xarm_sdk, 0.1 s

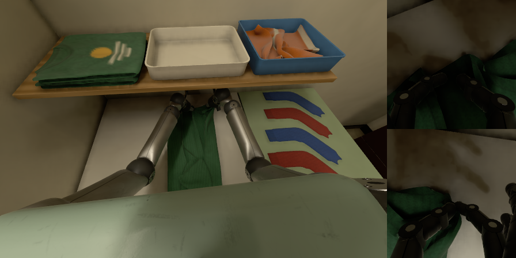R 682 -190 800, 50 1 -86, 15 -98 8, 0, tips 0 -2 143, 23 78 145, 0 10 148, -23 78 145. L 699 -26 771, 50 -19 -85, -47 -88 -7, 11, tips 0 15 145, 23 -102 129, 0 -14 147, -23 -102 130. Base. Head -6 59. Camera 122 -8 1458, 51 -6 -86, -11 -99 0
right.set_servo_cartesian([682.0, -190.3, 800.1, 174.6, -29.9, 11.5])
right.set_gripper_position(0)
right.move_thumb(0.0, -2.5, 143.3)
right.move_index(23.0, 77.9, 145.4)
right.move_middle(0.0, 9.9, 148.4)
right.move_ring(-23.0, 77.7, 145.2)
left.set_servo_cartesian([699.4, -25.8, 770.5, -174.9, -31.7, -30.5])
left.set_gripper_position(76)
left.move_thumb(0.0, 15.3, 144.9)
left.move_index(23.0, -102.4, 129.2)
left.move_middle(0.0, -13.6, 146.6)
left.move_ring(-23.0, -101.6, 130.2)
base.move(0.0, 0.0, 0.0)
head.move(-6.3, 58.8)

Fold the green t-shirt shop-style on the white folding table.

right.set_servo_cartesian([682.8, -192.8, 798.0, 174.7, -29.9, 11.5])
right.move_thumb(0.0, 26.7, 122.6)
right.move_index(23.0, 77.8, 145.4)
right.move_middle(0.0, -39.7, 108.1)
right.move_ring(-23.0, 78.2, 144.9)
left.set_servo_cartesian([699.5, -25.9, 769.6, -174.9, -31.7, -30.5])
left.set_gripper_position(80)
left.move_thumb(0.0, 16.0, 145.2)
left.move_index(23.0, -102.5, 129.4)
left.move_middle(0.0, -13.7, 147.0)
left.move_ring(-23.0, -102.9, 129.3)
